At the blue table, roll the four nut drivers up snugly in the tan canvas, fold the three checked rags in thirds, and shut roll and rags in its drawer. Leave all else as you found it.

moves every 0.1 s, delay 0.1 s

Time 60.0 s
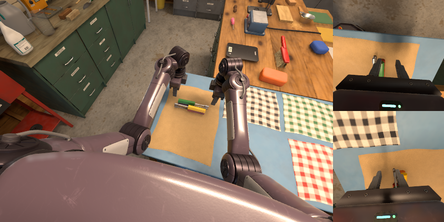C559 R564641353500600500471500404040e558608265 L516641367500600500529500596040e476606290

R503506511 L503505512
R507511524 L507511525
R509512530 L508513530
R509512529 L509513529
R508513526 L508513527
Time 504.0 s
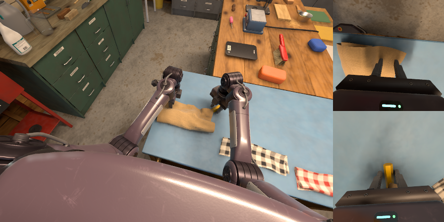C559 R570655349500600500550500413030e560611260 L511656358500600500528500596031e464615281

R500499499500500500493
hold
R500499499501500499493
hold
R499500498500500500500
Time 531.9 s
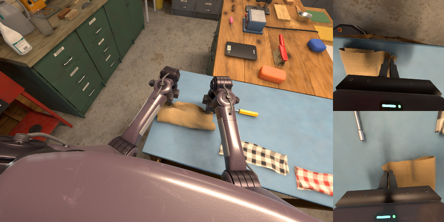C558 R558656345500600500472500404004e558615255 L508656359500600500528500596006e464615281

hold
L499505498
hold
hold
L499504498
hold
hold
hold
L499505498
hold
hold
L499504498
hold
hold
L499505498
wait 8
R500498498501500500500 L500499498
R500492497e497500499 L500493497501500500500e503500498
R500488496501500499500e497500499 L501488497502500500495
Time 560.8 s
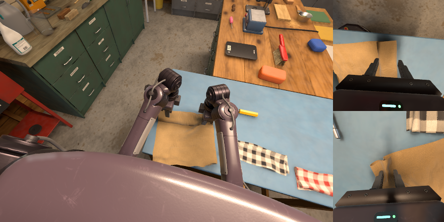C559 R551653330500600500472500404028e553619242 L507639338501600505527495596055e463620264

hold
R499499499500500500512
hold
hold
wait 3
R500503500
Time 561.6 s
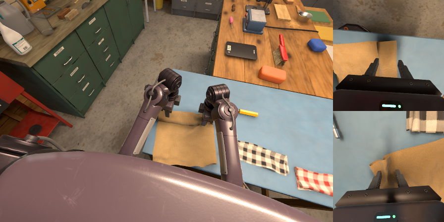C559 R551653330500600500472500404040e553619242 L507639338501600505527495596055e463620264

R499505501500500500492
R499503500
hold
hold
hold
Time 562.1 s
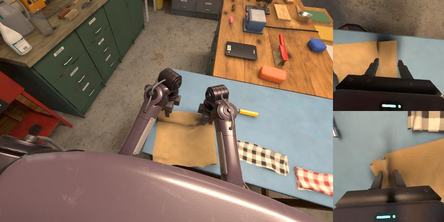C559 R551654331500600500472500404032e553619242 L507639338501600505527495596055e463620264

hold
R500500499500500500490
R500500499500500500490
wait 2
R499499499500500500493
hold
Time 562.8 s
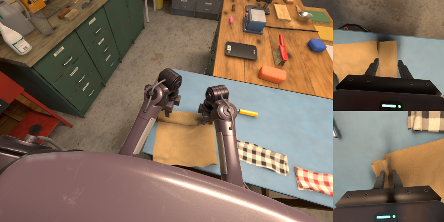C559 R551654331500600500472500404022e553619242 L507639338501600505527495596055e463620264

hold
hold
R500499499500500500494
hold
hold
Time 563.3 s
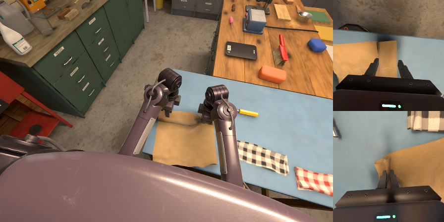C559 R551654331500600500472500404008e553619243 L507639338501600505527495596055e463620264

hold
R500499499501500500495
hold
R500500499
hold
hold
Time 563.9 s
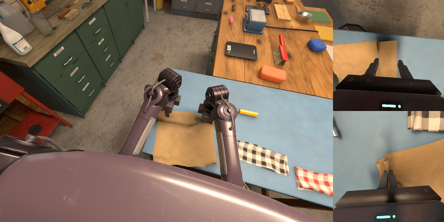C559 R551654331500600500472500404004e553619242 L507639338501600505527495596055e463620264

hold
hold
hold
hold
R500495500
R499491501501500500500
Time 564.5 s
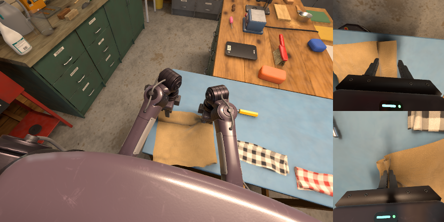C559 R551654331500600500472500404004e553619242 L507639338501600505527495596055e463620264

R499489502502500499500
R500489501
R500489501501500500500
R500489502502500500500
R500489504
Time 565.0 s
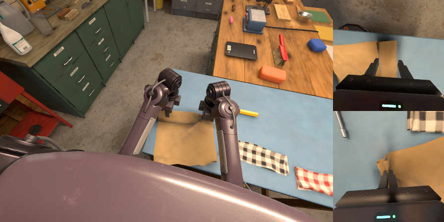C559 R551648332501600503472503404004e553618243 L507639338501600505527495596055e463620264

R499488505
R499488506501500500500
R500488506
R500489505
R500490505501500500500
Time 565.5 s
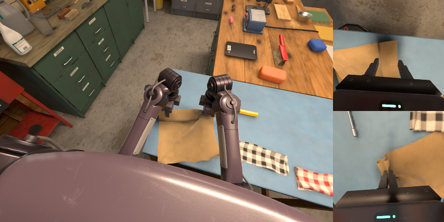C559 R551642335501600504473504404004e553617247 L507639338501600505527495596055e463620264

R500493503
hold
hold
hold
hold
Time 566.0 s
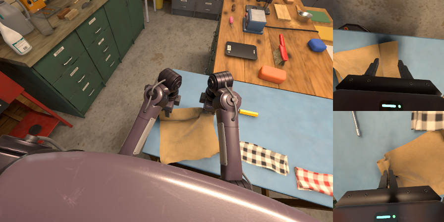C559 R551640337501600505473505404004e553617249 L507639338501600505527495596055e463620264

hold
R501504498
R502508498499500500500
R502510498
R501510498499500500500
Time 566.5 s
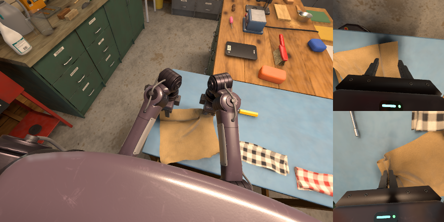C559 R551643336501600504473504404004e553617249 L507639338501600505527495596055e463620264

R501511498
R501510498499500500500
R501510498
R501510498499500501500
R501511498498500501500
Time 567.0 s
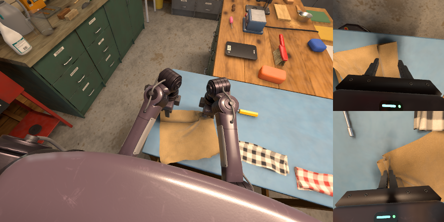C559 R552649336501600502473502404004e554617247 L507639338501600505527495596055e463620264

R501510498498500500511
R501505499
R500501499
hold
R500499499500500500515
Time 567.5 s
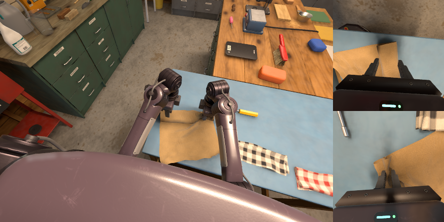C559 R552653336501600500473500404015e554617247 L507639338501600505527495596055e463620264

R500499499
hold
hold
R499499499501500500510
hold
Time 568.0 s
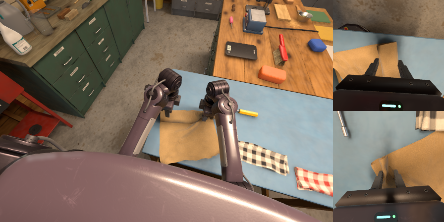C559 R552653336500600500473500404037e554617247 L507639338501600505527495596055e463620264

hold
hold
R501491499501500500503
R501482500502500499507
R501478500503500499500
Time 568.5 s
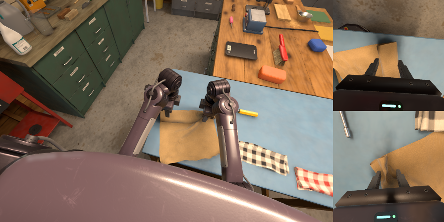C559 R553650336501600501473502404047e554617247 L507639338501600505527495596055e463620264

R501478499503500499503
R500479500503500499500
R500480500503500499500
R501488500
R500496499
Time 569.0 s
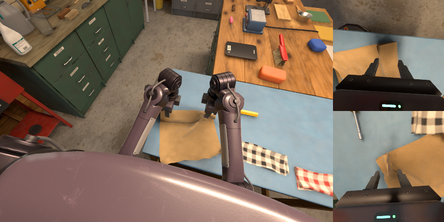C559 R553639336503600507473508404050e554617248 L507639338501600505527495596055e463620264

hold
hold
L503503500499496500500
L507506501499492500500
L509507501499490500500
L509507501498490500500
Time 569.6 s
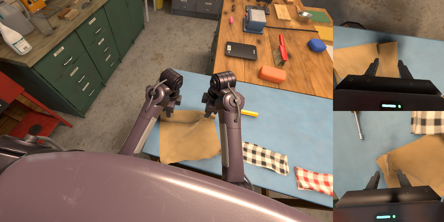C559 R553639336503600507473507404050e554617248 L508641338501600504522496598055e463619265

L508507501498491500500
L508507500499492499500
L505507500499493499500
L503507499499496500500
L502507499
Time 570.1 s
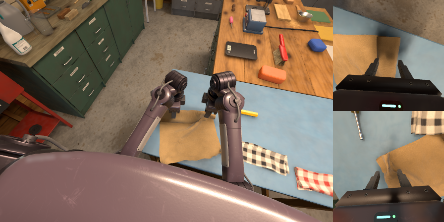C559 R553639336503600507473507404050e553617248 L513645339501600501505499600055e464619267

L500507499
L499506499
L499505499
L500503499
hold
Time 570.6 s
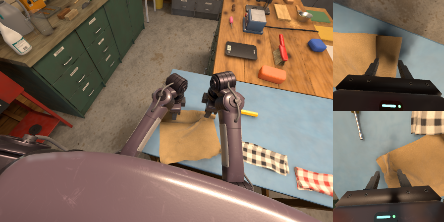C559 R553639336503600507473507404050e553617248 L513649339500600500504500600055e464619267

hold
hold
L499500499
L499501499
hold
L500502499
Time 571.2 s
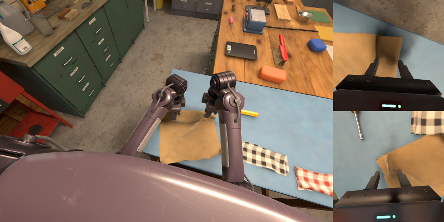C559 R553639336503600507473507404050e553617248 L513650339500600500504500600055e463619267

hold
hold
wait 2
L500501499500500500496
hold
L499501499501499500492
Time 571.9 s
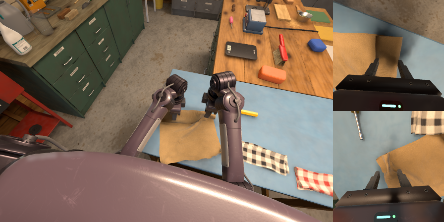C559 R553639336503600507473507404050e554617248 L513650339500600500504500600055e464619267

hold
L500501500500500500500
hold
L499501499500500500496
hold
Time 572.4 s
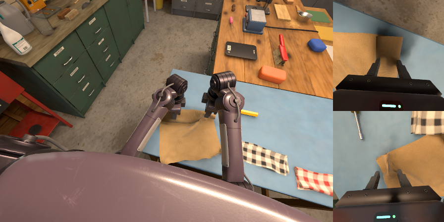C559 R553639336503600507473507404050e554617248 L513650339500600500503500600043e464619267

L500501499
hold
L499501499500500500495
hold
hold
hold
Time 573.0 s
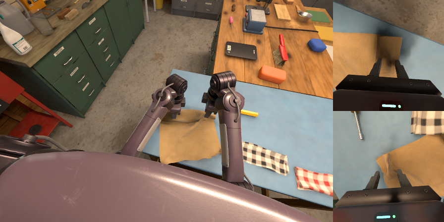C559 R553639336503600507473507404050e553617248 L513650339500600500503500600038e464619267

L500501499501500500496
hold
L499501498500500500500
hold
L500502499500500500496
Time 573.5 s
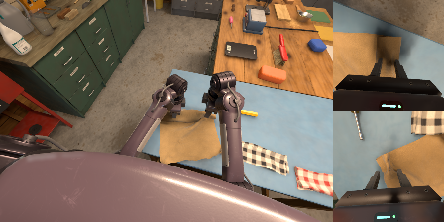C559 R553639336503600507473507404050e554617248 L513650339500600500503499600035e463619267

hold
hold
hold
L500501499500500500496
hold
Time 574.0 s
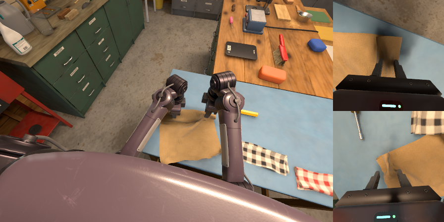C559 R553639336503600507473507404050e554617248 L513650339500600500503500600031e463619267

hold
hold
L499501499500500500495
hold
L500500499
L500501499
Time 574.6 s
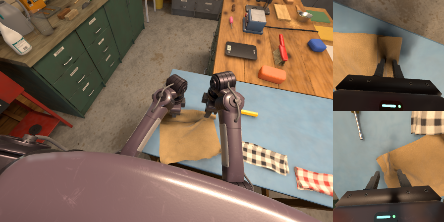C559 R553639336503600507473507404050e553617248 L513650339500600500503500600022e463619267

L500501499501500500496
hold
hold
hold
L500501500500500499496
hold
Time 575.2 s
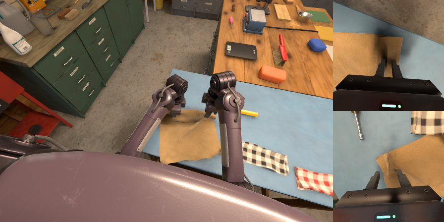C559 R553639336503600507473507404050e554617248 L513650339500600500503500600018e463619267

hold
hold
L499502499500500500496
hold
L500501499
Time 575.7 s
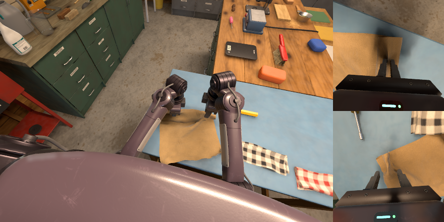C559 R553639336503600507473507404050e553617248 L513651339501600500503500600010e463619267

hold
L499500499501500500497
hold
L500501499500500500504
hold
L500500498500500500497
hold
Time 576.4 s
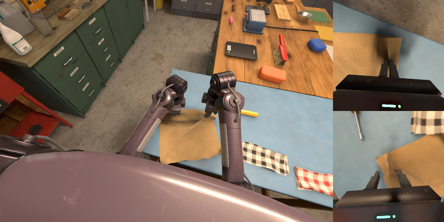C559 R553639336503600507473507404050e553617248 L513651339500600500503499600005e463619267

L500501499500500500497
hold
hold
hold
hold
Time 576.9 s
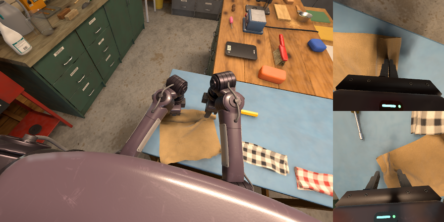C559 R553639336503600507473507404050e554617248 L513651339500600501503499600002e463619267

hold
hold
L499502499
hold
L500501499
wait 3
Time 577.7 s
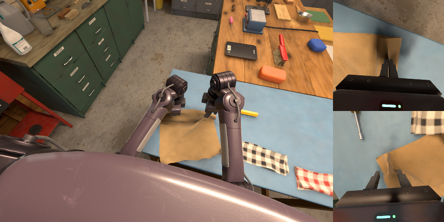C559 R553639336503600507473507404050e554617248 L513651339500600501503499600002e463619267

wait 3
L500502499
hold
hold
L499501499
hold
hold
R500499499 L500502499
hold
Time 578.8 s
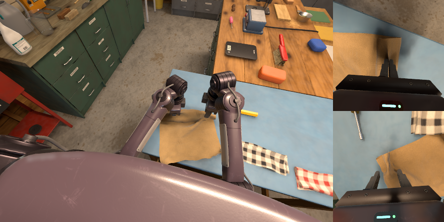C559 R553639336503600507473507404050e553617248 L513651339500600501504499600002e463619267

hold
L500501499
hold
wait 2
L500502498
hold
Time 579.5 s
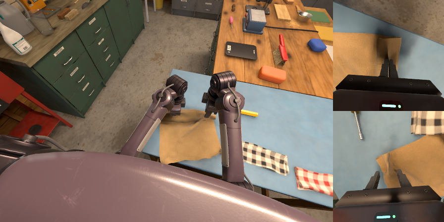C559 R553639336503600507473507404050e554617248 L513651339500600501503499600002e463619267

hold
L499501499
hold
L500502499
hold
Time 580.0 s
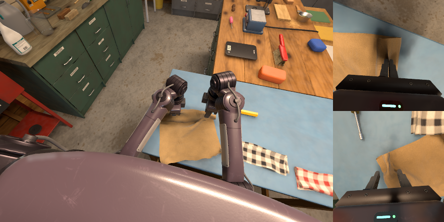C559 R553639336503600507473507404050e553617248 L513651339500600501504499600002e463619267

hold
L500501499
hold
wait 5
L500502499
hold
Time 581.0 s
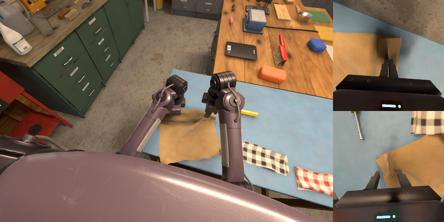C559 R553639336503600507473507404050e554617248 L513651339500600501503499600002e463619267

hold
L499501499
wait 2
L500502498
hold
L500501499
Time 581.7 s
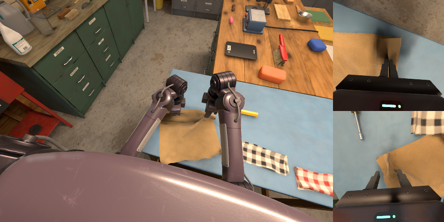C559 R553639336503600507473507404050e553617248 L513651339500600501504499600002e463619267

hold
hold
hold
hold
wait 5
L500497499501501500500
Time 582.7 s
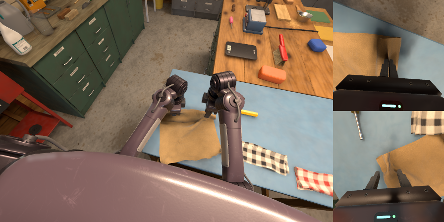C559 R553639336503600507473507404050e554617248 L513651339500600501503499600002e463619267

L500493500502501500500
L500491501503502499500
L500490501503502499500
L501489502503502500500
L501489504503502500500
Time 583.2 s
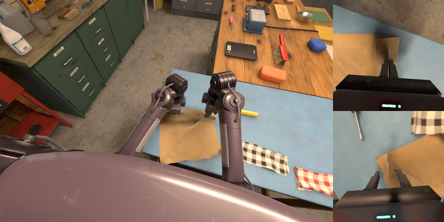C559 R553639336503600507473507404050e553617248 L513647340501600504506496600002e462619267

L501490505503502500500
L501491507502503500500
L501491508502503500500
L502491507502503499500
L502492507502503499500
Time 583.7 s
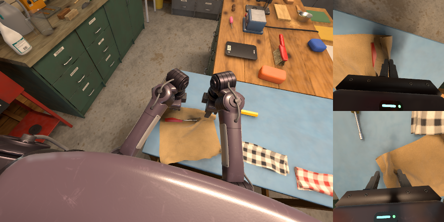C559 R553639336503600507473507404050e553617248 L514642344501600509511491599002e463618270

L502493509502503500500
L502496510500503500500
L502498510499503500500
L503499510499502500500
L503500509499502500500
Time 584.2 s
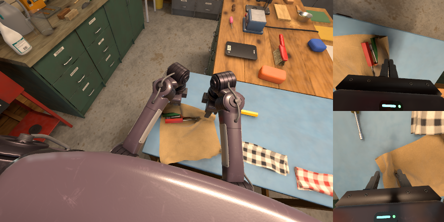C559 R553639336503600507473507404050e553617248 L515640349502599510517490598002e466617274

L502500509499503500500
L502499509499503500500
L501499505
hold
L499499499501500500500
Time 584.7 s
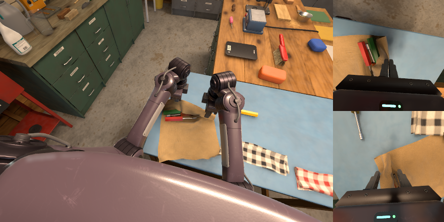C559 R553639336503600507473507404050e553617248 L517640354503600508521492598002e469615278

hold
hold
L501502503499500500500
L503505508499501501500
L504506509499501501500
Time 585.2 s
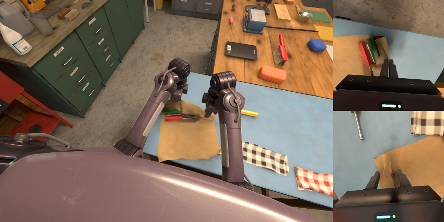C559 R553639336503600507473507404050e554617248 L517641355502600507521492598002e469615279

L503506508498501500500
L503505508498502500500
L504505508
L504505508499501500500
L503505508
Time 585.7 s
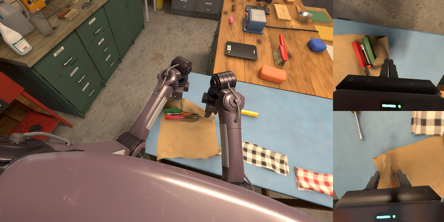C559 R553639336503600507473507404050e553617248 L519644360501600504523495597002e471612283

L503504509499501500500
L503504509
L504503510500501500500
L504503509
L504503509500501500500
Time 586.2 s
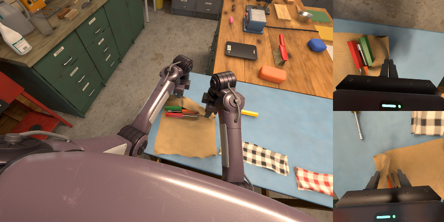C559 R553639336503600507473507404050e553617248 L521647365501600502525498597003e473608289

L503503509
L503503510500501500500
L504503510
L504503509499501500500
L504503509
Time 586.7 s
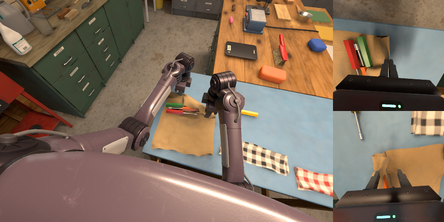C559 R553639336503600507473507404050e553617248 L523650371501600501526499596003e475604294

L503503510
L503503509500500500500
hold
hold
L500499499
